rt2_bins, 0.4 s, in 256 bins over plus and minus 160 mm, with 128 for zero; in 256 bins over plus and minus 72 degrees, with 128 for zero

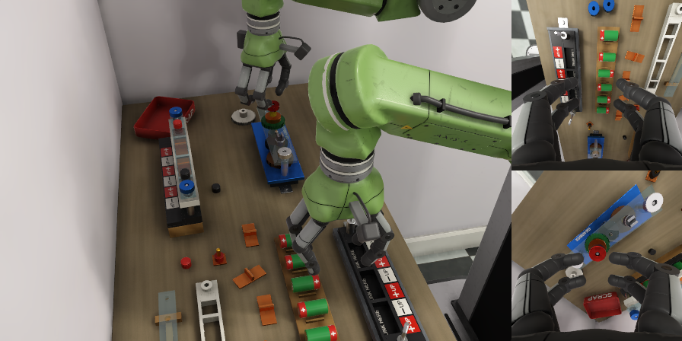R 438 -254 124, 0 1 -100, 61 79 0, 32, tips 18 -24 131, 18 24 131, -18 24 131, -18 -24 131. L 421 165 151, -1 0 -100, 100 1 -1, 56, tips 18 36 147, 18 -36 147, -18 -36 147, -18 36 147. Base. Camera 587 585 683, -11 -74 -66, -98 17 -3

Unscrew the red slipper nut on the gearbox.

0 128 128 116 128 128 126 191 128 128 128 128 128 128 128 128 128 128 128 128 128 128 128 128 128 128 141 128 128 128 128 128 128 128 128 128 128 128 128 128 128 128
